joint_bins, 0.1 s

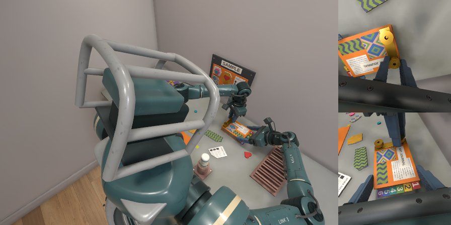R joints 62 30 -68 63 -62 64 -76, 564 -62 35, -1 82 -57, 100 1 -1, 92. L joints 79 2 -78 45 -106 91 -166, 590 37 50, -1 1 -100, 47 88 0, 24. Torso joints 337. Base. Camera -54 -208 774, 42 53 -73, 75 -66 -4

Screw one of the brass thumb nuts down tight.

128 128 128 128 128 128 128 200 128 129 129 129 128 128 133 90 128 128 128 128
